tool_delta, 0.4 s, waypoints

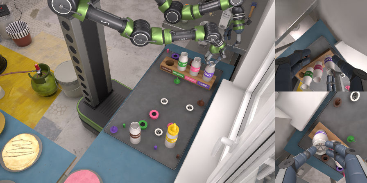R 421 947 934, 0 100 0, -97 0 -24, 20, tips 0 -19 144, 12 18 146, -12 18 146. L 524 875 1025, 0 100 1, 27 1 -96, 51, tips 0 35 146, 12 -33 146, -12 -33 146. Base. Camera 1137, -1 79 61, 100 1 0

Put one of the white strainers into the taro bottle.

R500500505500501500507t500493501i500508500m500507500 L500500500500500500501t500500500i500499500m500500500 B500500500
